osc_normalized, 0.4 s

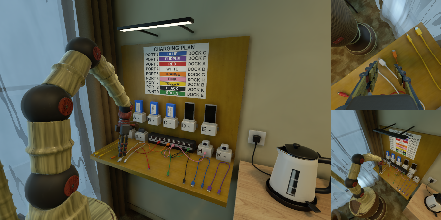R 500 171 55, -14 10 -98, 56 83 0, 50. Base. Camera -181 -457 552, 87 42 -26, 43 -90 0

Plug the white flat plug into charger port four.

[0.000, -0.006, 0.003, -0.003, 0.006, 0.595, 0.24, 0.000, 0.000, 0.000]
